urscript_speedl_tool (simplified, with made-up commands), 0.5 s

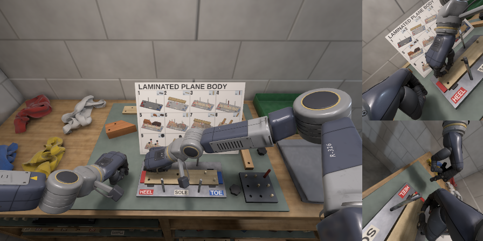R -92 600 314, -7 98 17, -100 -7 -3, 0, tips 17 36 106, 19 53 109, 7 45 63, -10 43 56, -22 42 51. L -192 550 280, 9 99 15, -25 16 -95, 0, tips 21 -44 80, 17 -48 125, 6 -43 74, -10 -41 66, -22 -39 60. Base. Head 0 46. Camera 645, 0 72 69, 100 0 0

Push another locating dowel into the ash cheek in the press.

right: speedl(in_tool([-0.001, 0.002, 0.003, 0.00, 0.00, 0.00]), a=5)
right: rq_move(255)
right: set_thumb([0.000, 0.000, 0.000])
right: set_index([0.000, 0.000, 0.000])
right: set_middle([0.000, 0.000, 0.000])
right: set_ring([0.000, 0.000, 0.000])
right: set_little([0.000, 0.000, 0.000])
left: speedl(in_tool([0.000, 0.000, 0.000, 0.00, 0.00, 0.00]), a=5)
left: rq_move(255)
left: set_thumb([0.000, 0.000, 0.000])
left: set_index([0.000, 0.000, 0.000])
left: set_middle([0.000, 0.000, 0.000])
left: set_ring([0.000, 0.000, 0.000])
left: set_little([0.000, 0.000, 0.000])
set_base([0.000, 0.000, 0.000])
set_head([0.00, 0.00])
